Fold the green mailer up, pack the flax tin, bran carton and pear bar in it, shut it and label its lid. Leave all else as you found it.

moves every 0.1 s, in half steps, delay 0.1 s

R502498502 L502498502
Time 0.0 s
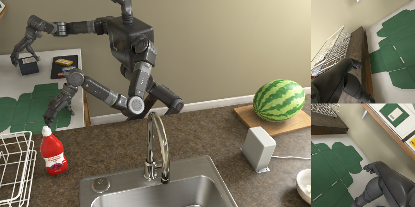C537 R321674580500600500416500445096t515488623i521606624m504606625r487607622l472604602e347658666 L390699489500600500583500556096t515512623i521394624m504394625r487393622l472396602e473696508

hold
R504500500498500498500
R508502497495500494500
R513506493491502489500e500502504
R519508488488502483500e500502504
R525508486484502479500e501502506
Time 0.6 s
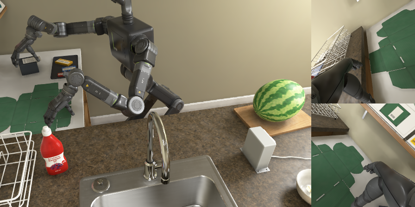C537 R323675579504600497416502445096t515488623i521606624m504606625r487607622l472604602e347659666 L390699489500600500583500556096t515512623i521394624m504394625r487393622l472396602e473696508

R533510483481504474500e501506510
R538510478479506468500e499502512
R542508476476506462500e499504512
R546504476474510456500e501508514
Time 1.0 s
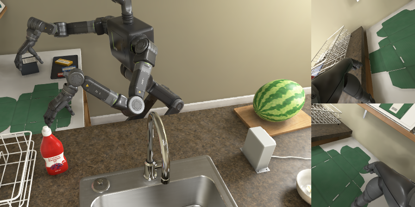C537 R329677575521597485416510447096t515488623i521606624m504606625r487607622l472604602e347659668 L390700489500600500583500556096t515512623i521394624m504394625r487393622l472396602e474696508

R552498475471512449500e502506516
R556494475470516443500e502506518
R554488475472518436500e502508518
R552476475471522428500e502508518
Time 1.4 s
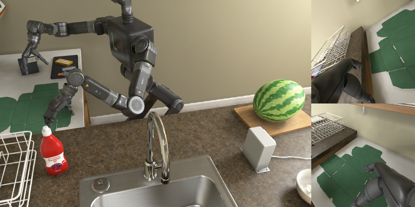C537 R340677569548581466418528450096t515488623i521606624m504606625r487607622l472604602e347660671 L390700489500600500583500556096t515512623i521394624m504394625r487393622l472396602e473696508

R548466475472526420500e502508520
R540458478474528414500e502508522
R529448483475532408500e504510524 L500496502
R515440487477534402500e504510526
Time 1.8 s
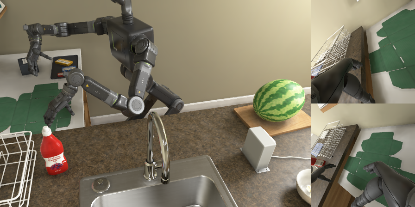C537 R350670563572540444433558455096t515488623i521606624m504606625r487607622l472604602e347662675 L390700489500600500583500556096t515512623i521394624m504394625r487393622l472396602e473696508

R499436490480536395500e504510526
R481438494483538389500e504510526
R460440498485538383500e506510526
R442448506486538379500e507510527
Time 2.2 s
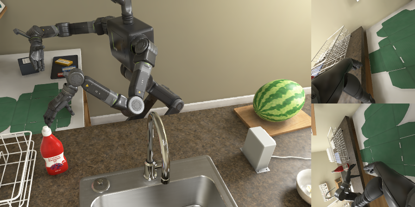C537 R350655559562480424474586456096t515488623i521606624m504606625r487607622l472604602e348664680 L390699489500600500583500556096t515512623i521394624m504394625r487393622l472396602e473696508

R423458511490538374500e507510527
R407470513489538368500e506510524
R397468498483540367500e502512498
R404460465474538376500e496518460
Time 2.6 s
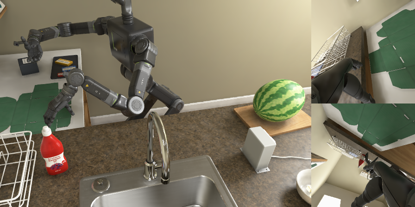C537 R333645560505443418536578448096t515488623i521606624m504606625r487607622l472604602e349665685 L389699489500600500583500556096t515512623i521394624m504394625r487393622l472396602e473696508

R423456435469536388500e495530422
R438468420470532392500
R450488418472530392500
R465514423478528392500e508528395
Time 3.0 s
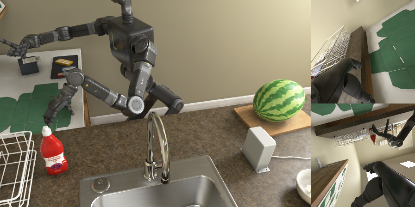C537 R313639551440452436563523425096t515488623i521606624m504606625r487607622l472604602e349669673 L389699489500600500583500556096t515512623i521394624m504394625r487393622l472396602e473696508

R481538425483524389500e516528394
R503560427490520390500
R516568438496518392500
R514564462502518395500e508478439
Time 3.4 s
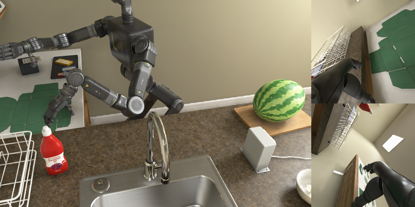C537 R306648536412504452545470416096t515488623i521606624m504606625r487607622l472604602e351674653 L389699488500600500583500556096t515512623i521394624m504394625r487393622l472396602e473696508

R502544496507518407500e491444473
R488526525508522419500e482426498
R486516542507524425500e483424510
R487514549507530427500e487428509
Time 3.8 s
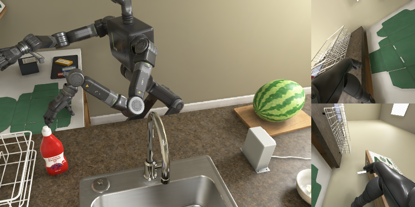C537 R308661533428559464507455411096t515488623i521606624m504606625r487607622l472604602e351667646 L390700488500600500583500556096t515512623i521394624m504394625r487393622l472396602e473696508

R487520553511534429500e492438503
R487534555516538434500e497460492
R491544553519538442500
R500546546519534450500
